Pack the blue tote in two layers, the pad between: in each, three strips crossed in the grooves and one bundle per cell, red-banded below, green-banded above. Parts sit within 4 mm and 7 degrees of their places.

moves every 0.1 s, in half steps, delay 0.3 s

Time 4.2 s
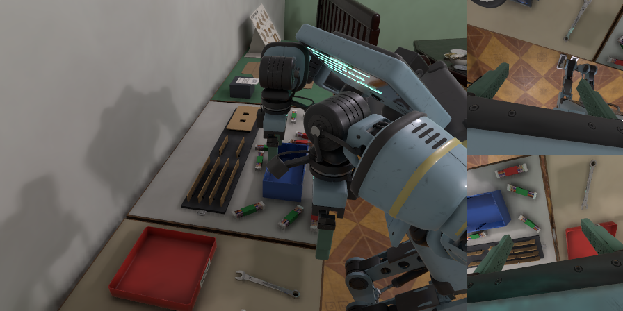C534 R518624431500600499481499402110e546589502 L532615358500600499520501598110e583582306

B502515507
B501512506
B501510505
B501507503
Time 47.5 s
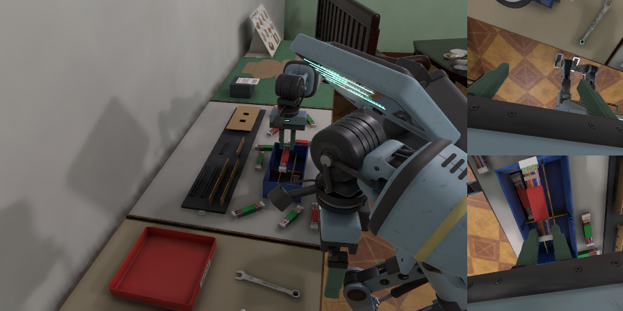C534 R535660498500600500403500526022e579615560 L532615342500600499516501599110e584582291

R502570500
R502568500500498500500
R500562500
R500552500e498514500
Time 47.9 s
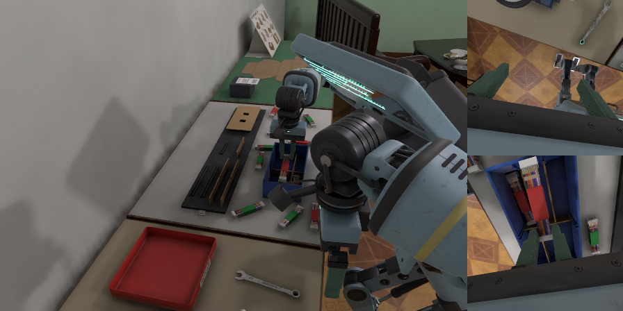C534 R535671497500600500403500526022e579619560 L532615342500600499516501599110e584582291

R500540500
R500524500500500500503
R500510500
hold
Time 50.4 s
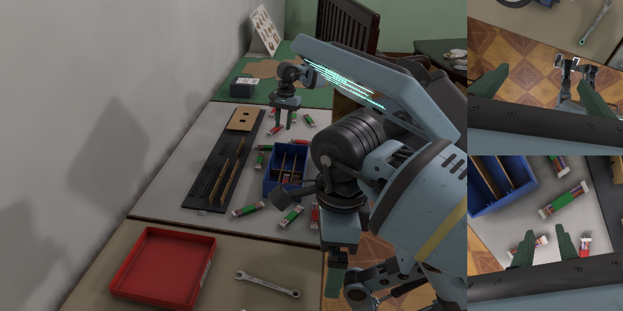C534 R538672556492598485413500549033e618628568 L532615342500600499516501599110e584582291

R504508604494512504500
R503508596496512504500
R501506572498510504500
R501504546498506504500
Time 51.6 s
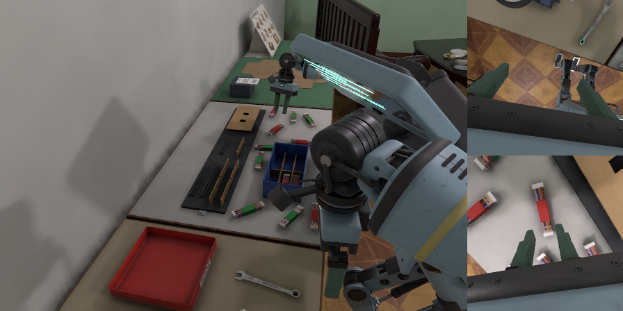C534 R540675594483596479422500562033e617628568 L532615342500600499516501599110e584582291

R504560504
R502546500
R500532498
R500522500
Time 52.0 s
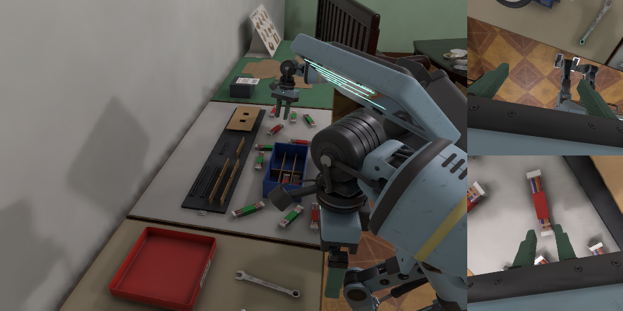C534 R542685596483596479422500562029e617629568 L532615342500600499516501599110e584582291

R500512500
hold
hold
R500498500500500500491
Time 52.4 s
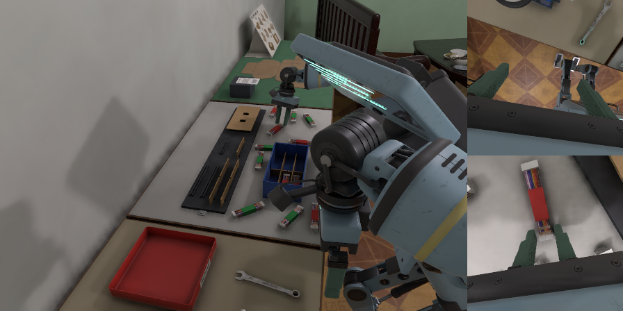C534 R542691596483596479422500562029e617630568 L532615342500600499516501599110e584582291

hold
hold
hold
hold
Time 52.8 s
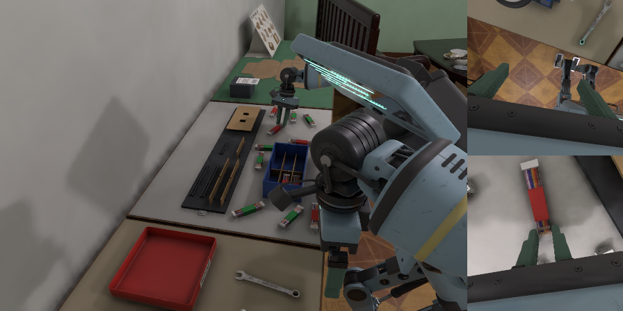C534 R542691596483596479422500562022e617630568 L532615342500600499516501599110e584582291

hold
R500484500
R500464500
R500434498
R498414488
R491420456504496496500
R487442422506492494500
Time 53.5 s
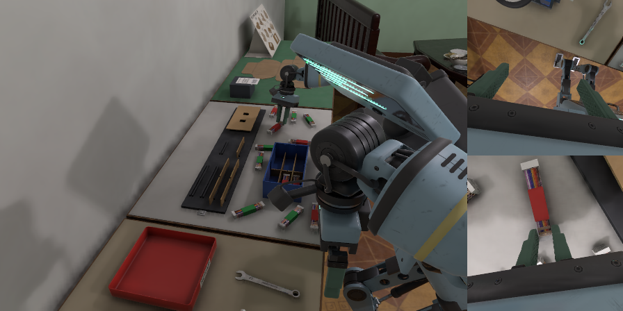C534 R542687596483596479422500562022e617630568 L532615342500600499516501599110e584582291

R483464402506490496500
R482478394506488496500
R482486392506488494500
R482486388506488494500
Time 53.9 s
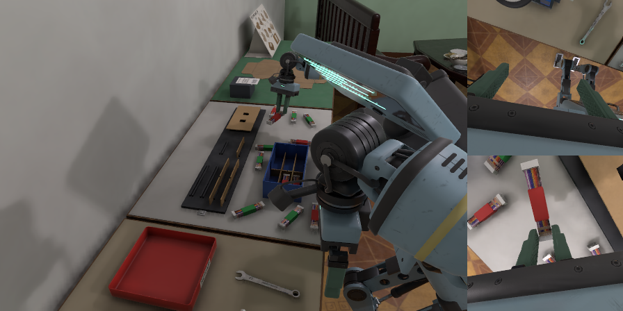C534 R540672587485597481420500560022e619628568 L532615342500600499516501599110e584582291

R482484388506490496500
R480484388506490496500
R482484390506488496500e450490501 Le500500500
R480484390506488496500e442486499
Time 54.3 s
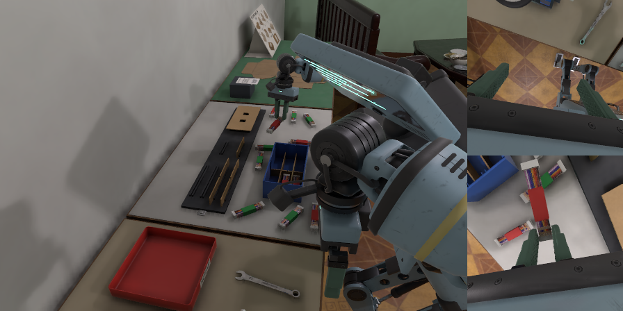C534 R537668564491598485415500553022e618628568 L532615342500600499516501599110e584582291

R480482392508488496500e432486495
R482486390508488496500e422488491
R482484390506490496500e418482483
R480482392506490496500
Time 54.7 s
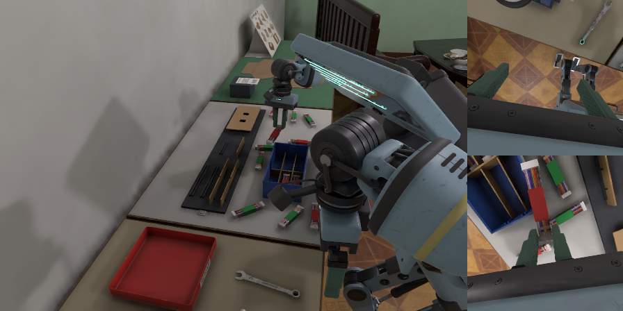C534 R533665543494599489411500547022e608626568 L532615342500600499516501599110e584582291

R480484396508490496500
R483486404508490498500
R487488428504492498500
R493492454502494498500
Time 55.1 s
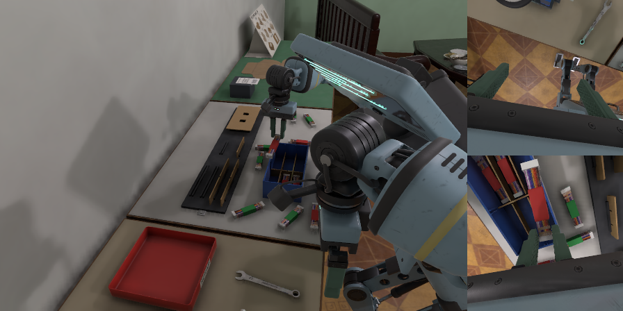C534 R529660516498600496408500538022e589622564 L532615342500600499516501599110e584582291

R498498478
hold
R500500500
hold
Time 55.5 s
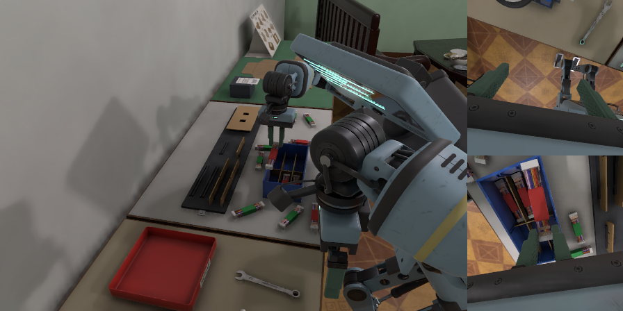C534 R526658500500600500405500533022e574619558 L531615342500600499516501599110e584582291

R500502500e504496502
R500512500e504496502
R502526500500498500500
R502546500
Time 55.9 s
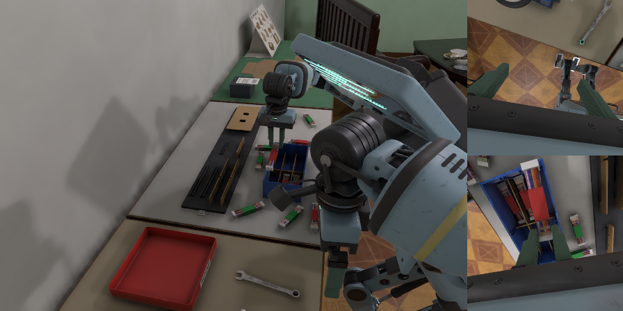C534 R526658499500600500405500532022e573619558 L532615342500600499516501599110e584582291

R502564500
R500568500
R500566500
R502560500
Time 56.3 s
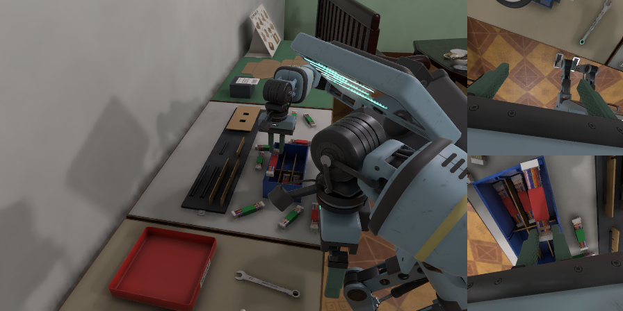C534 R526665499500600500405500532022e574621558 L532615342500600499516501599110e584582291

R502552500
R500538500
R500524500500500500503
hold
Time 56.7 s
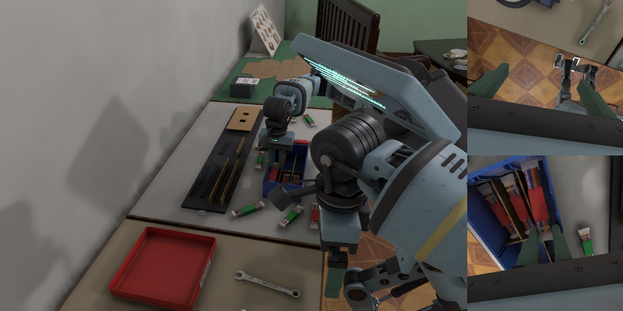C534 R526679499500600500405500532022e574627559 L532615342500600499516501599110e584582291

R500502498
hold
R500500500
hold
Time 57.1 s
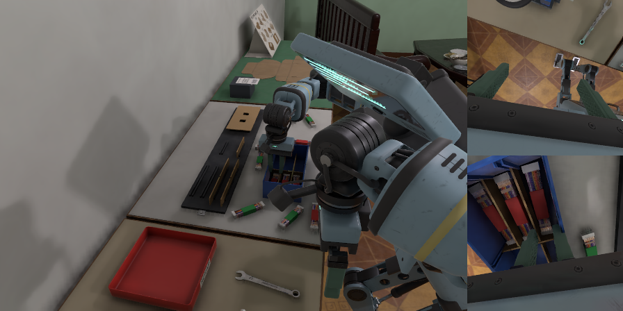C534 R526684499500600500405500532025e574629559 L532615342500600499516501599110e584582291

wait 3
R500486500
R500466500e502478502
R500438500
R502420504500502500500
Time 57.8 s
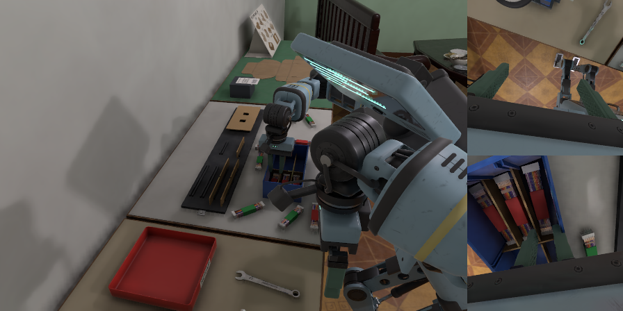C534 R526684499500600500405500532025e574629559 L532615342500600499516501599110e584582291

R510430516498514502500
R522456532496526502508
R533482542494532502500
R535500543494536502500
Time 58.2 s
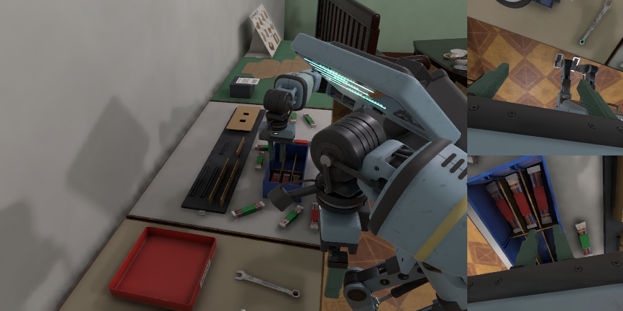C534 R527670499500600500406500533025e575624559 L532615342500600499516501599110e584582291

R535508543494536504500
R533510546494536504500
R535508545496538504500
R535508545496538504500
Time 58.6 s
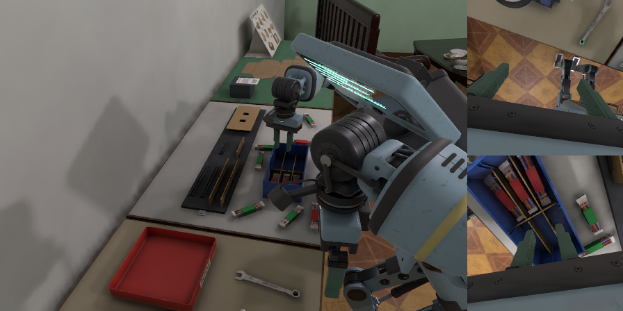C534 R533667508497600496417500555033e587624564 L532615342500600499516501599110e584582291

R533508546496536504500
R533508546496536504500
R533508546496536506500
R533508546498536506500
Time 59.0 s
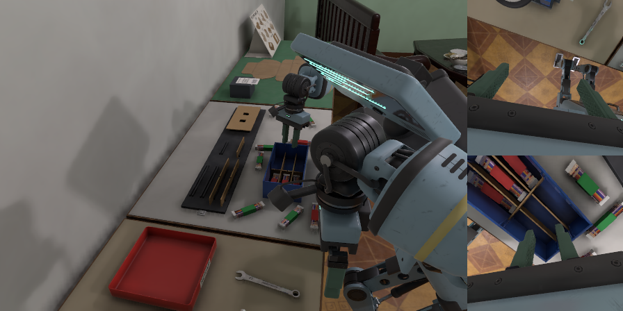C534 R541668518492600494435500576033e603626567 L532615342500600499516501599110e584582291

R533508548498536506500
R533508548498536506500e574512491
R535508547498536506500e572514487
R533508548498536506500e570514483
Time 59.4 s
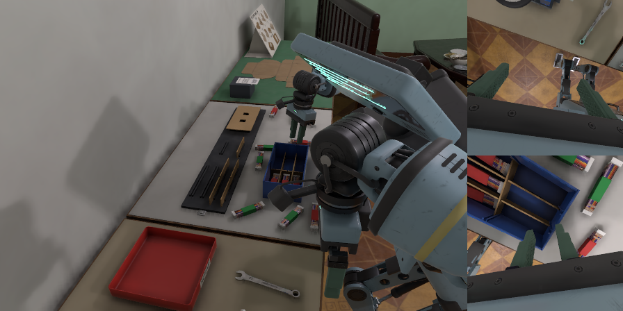C534 R548670528486599494458500591033e620628568 L532615342500600499516501599110e584582291

R533508548498536506500
R533508548500536506500
R533508548500536506500
R533508546500536506500
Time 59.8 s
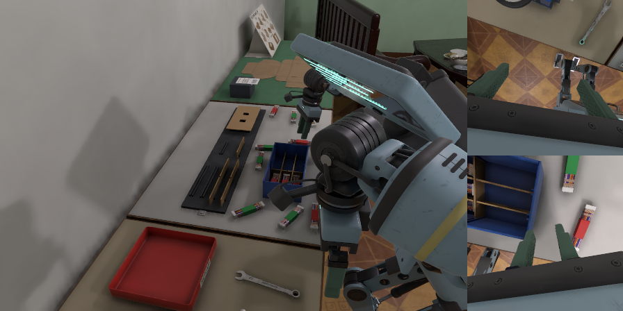C534 R555672539480598497484500599033e636630565 L532615342500600499516501599110e584582291

R533508546502536506500
R529506544502532506500e548508475
R522506532502524504500e534510481
R514504520500516502500e518510490
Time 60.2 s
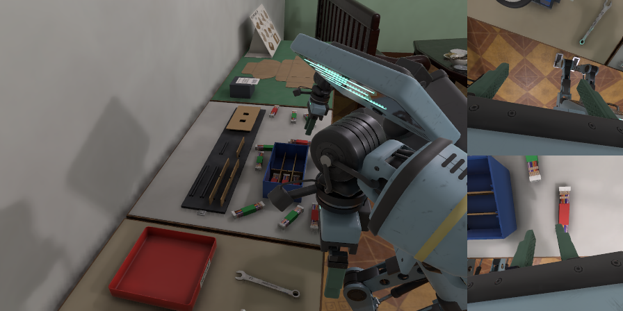C534 R562674549476597503512500599033e650631559 L532615342500600499516501599110e584582291

R506502510e506504496
Re504498498
R500500500
hold
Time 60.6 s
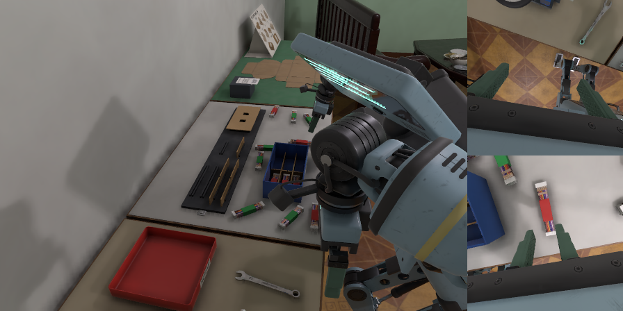C534 R567675555474596507527500596033e657633555 L532615342500600499516501599110e584582291

R500500500502500500496
R506510500
R514520498
R516542498
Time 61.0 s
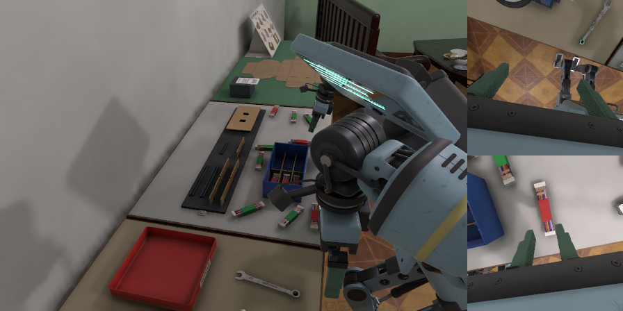C534 R567675555474596507527500596033e657633555 L532615342500600499516501599110e584582291

R512558500e516504490
R506558500e512506494
R502546500
R502534500
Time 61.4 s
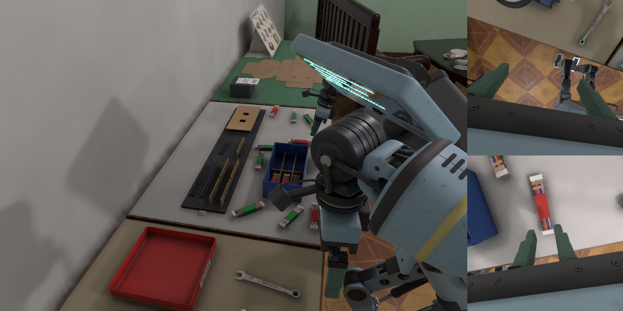C534 R569681555474596508527499596029e660633553 L532615342500600499516501599110e584582291

R500522500
hold
hold
hold
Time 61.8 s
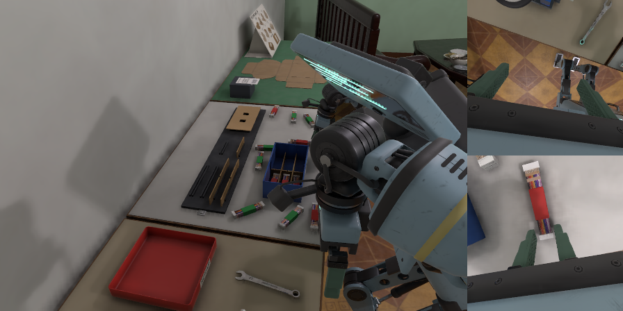C534 R570691555474596508527499596029e661633553 L532615342500600499516501599110e584582291

R500500500498502502491
hold
R500500500500500500500
hold
hold
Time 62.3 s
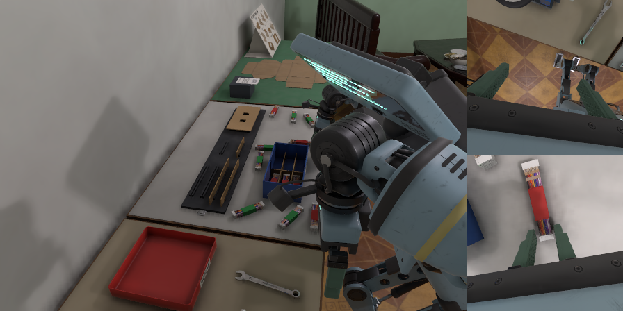C534 R569691555474596508528500596023e661633553 L532615342500600499516501599110e584582291

hold
R500486500
R500468500
R500438500e500504498
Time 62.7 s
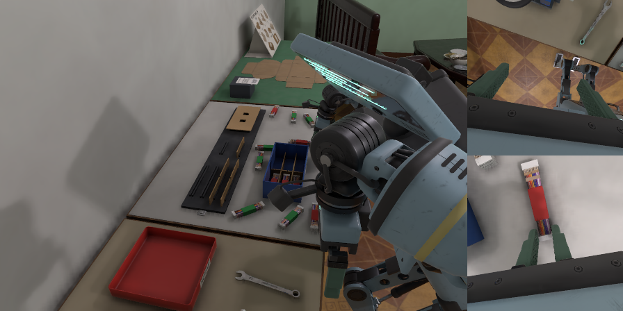C534 R569691555474596508528500596022e661633553 L532615342500600499516501599110e584582291

R498416498500498500500e494504502
R494414492500488498500e482500510
R490428486500478496500e472496516
R488456478498470494500e472496518
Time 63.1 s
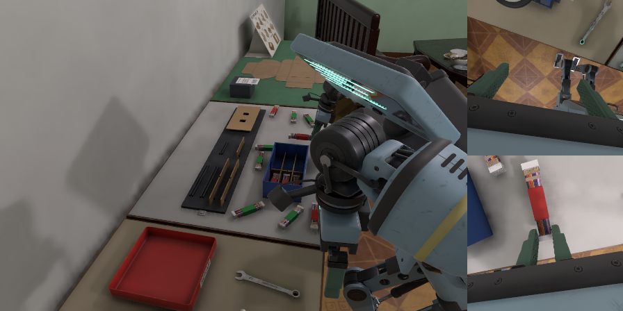C534 R570682555474596508528500596022e661633552 L532615342500600499516501599110e584582291

R486482474498464494500e468498518
R486494474500462494500
R486496476500462494500
R488496474500464494500
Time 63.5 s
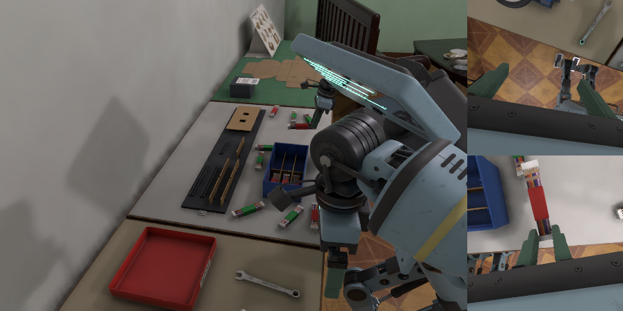C534 R568669551476597502510500599022e657633555 L531615342500600499516501599110e584582291

R486496474500464494500
R486496474502462494500
R486496476502462494500
R488496476502464494500
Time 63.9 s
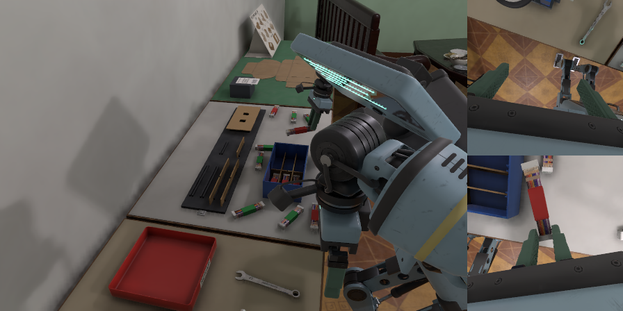C534 R565668546480598497482500598022e650631559 L532615342500600499516501599110e584582291

R488496476502464494500
R486496476502464494500
R486494476502462494500
R486494476504462496500
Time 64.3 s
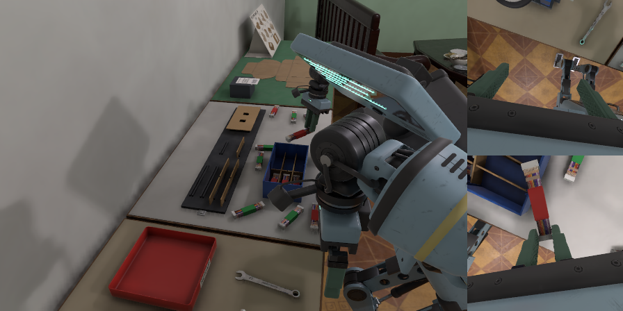C534 R562667540486599494456500590022e643630562 L532615342500600499516501599110e584582291

R488496476504464496500
R488496476504464496500
R486496476504464496500
R486496478504462496500
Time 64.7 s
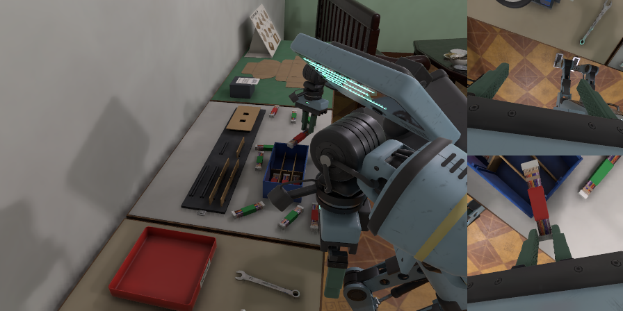C534 R559666536491599493435500576022e634628565 L532615342500600499516501599110e584582291

R486494478504462496500
R486494478506464498500
R486496478506464498500
R486496478504464498500
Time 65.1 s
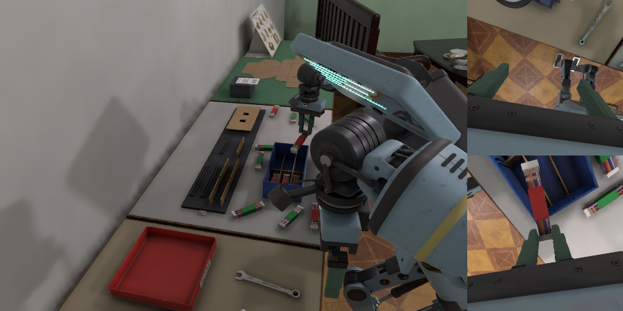C534 R556665530497600495415500552022e625627567 L532615342500600499516501599110e584582291

R488496480504468498500
R490496484504476498500
R494498490502484500500
hold
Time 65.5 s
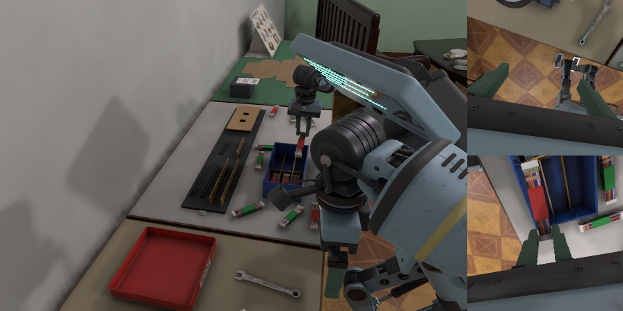C534 R553664525500600498404500528022e616627568 L532615342500600499516501599110e584582291

R500500500500498500500
hold
hold
R500514500
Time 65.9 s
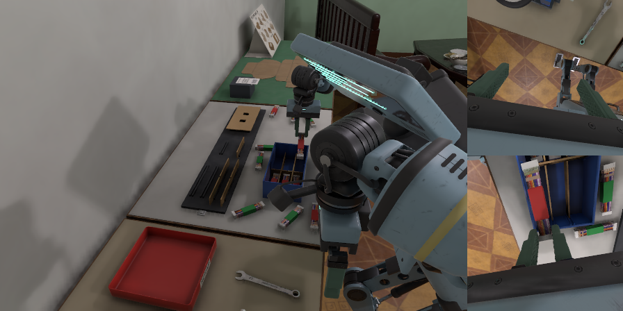C534 R551664524500600500402500518022e612626568 L532615342500600499516501599110e584582291

R502532502500498500500
R502552502
R502564500
R500566500
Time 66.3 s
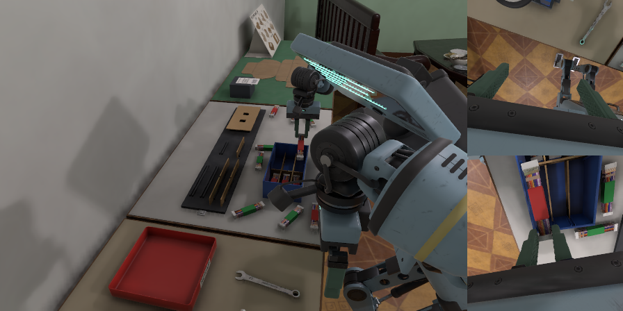C534 R551666524500600500402500518022e612627568 L532615342500600499516501599110e584582291

R500558500
R500542500
R502524500500500500503
R500510500
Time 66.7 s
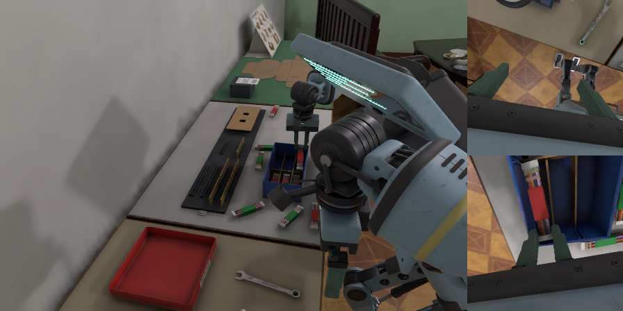C534 R551677524500600500401500517022e614629568 L532615342500600499516501599110e584582291

hold
hold
hold
hold
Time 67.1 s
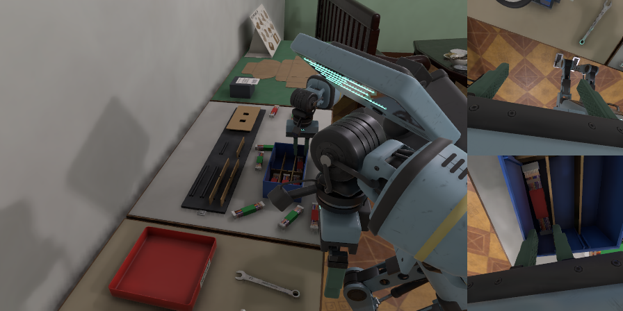C534 R551684524500600500401500517025e614629568 L532615342500600499516501599110e584582291

hold
R500486500
R500470500
R500446500
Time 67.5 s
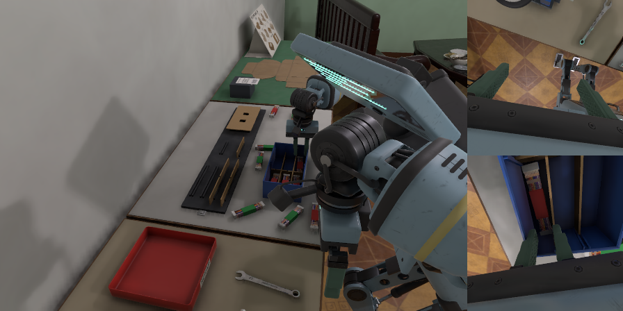C534 R551684524500600500401500517025e614629568 L532615342500600499516501599110e584582291

R500430500
R500438500
R500460500
R498480500
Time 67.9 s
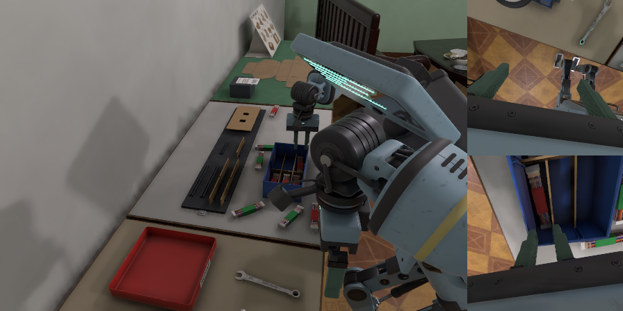C534 R552677524500600500401500517025e614629568 L532615342500600499516501599110e584582291

hold
hold
hold
B500498500
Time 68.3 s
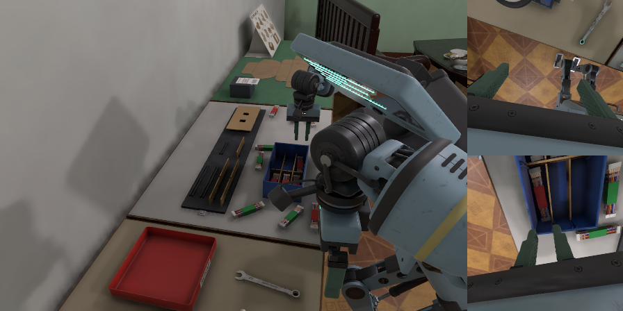C534 R551667524500600500401500517025e613627568 L532615342500600499516501599110e584582291

B499494500
B499489499
B498483499
B497477498
B496472498
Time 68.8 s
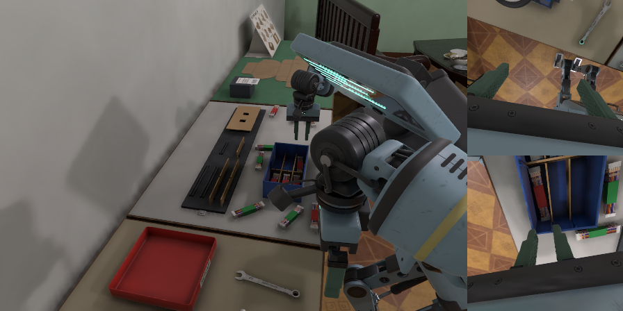C534 R552667525500600500401500517025e613627569 L532615343500600500516500599110e584582292

B496469498
B496467498
B496465498
B496464498
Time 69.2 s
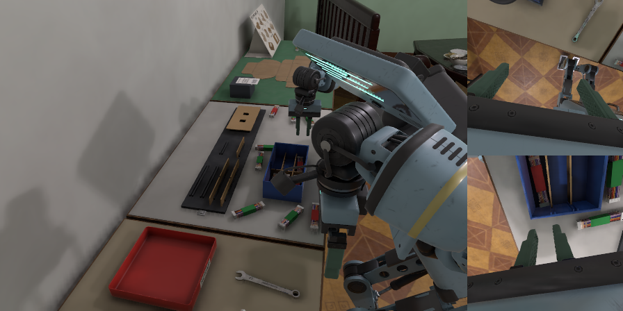C534 R555667534500600500402500518025e616627578 L534615353500600500517500599110e586582301

B496465498
B495466497
B496469498
B496472498
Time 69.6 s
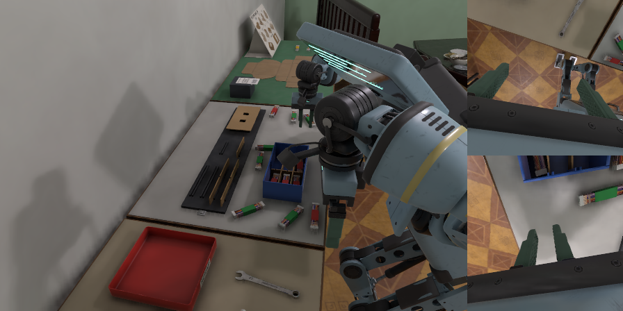C534 R559667547500600500402500518025e621627593 L537615366500600499517501599110e590582316

B497476498
B498481499
B499487499
B499493500
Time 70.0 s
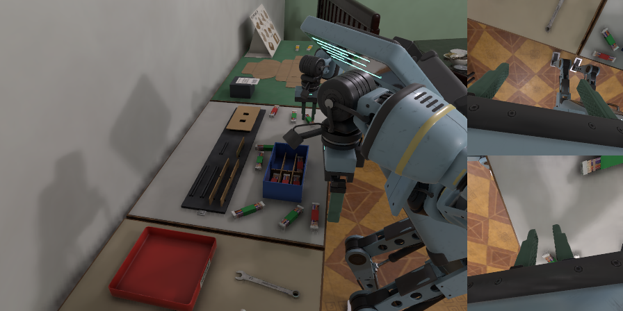C534 R564667563500600500402500519025e626627606 L541615382500600499518501598110e593582330

hold
hold
hold
hold
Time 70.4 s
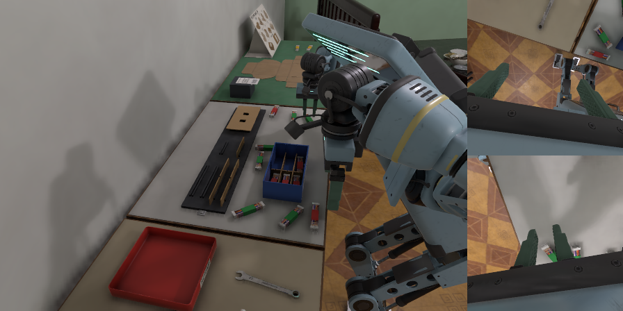C534 R566668569500600500402500519025e629627612 L543615388500600499518501598110e594582336

hold
hold
hold
R496500486500500500508
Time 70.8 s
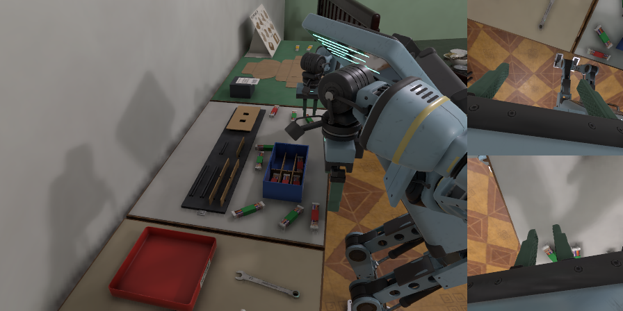C534 R566667569500600500402500519025e628627612 L543615388500600499518501598110e595582336

R492502468498500500500
R485504438496500500500
R479506414496502502500
R474508400496502502500
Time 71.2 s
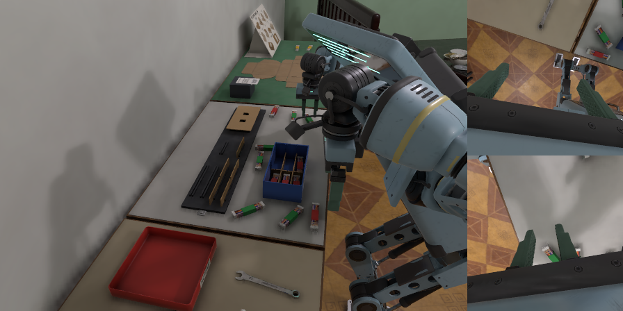C534 R566667567500600500402500519033e627627612 L543615388500600499518501598110e595582336

R472508394494502502500e390504478
R474506392494500500500e385498468
R478506392494500500500e389498462
R480506392494502502500
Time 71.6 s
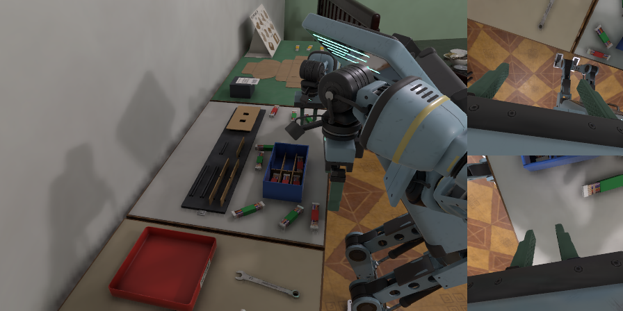C534 R561669548499600497402500520033e611628610 L543615388500600499518501598110e595582336

R482508392494502502500
R482506392494500502500
R486506392494500502500
R490506390494502502500e413498419
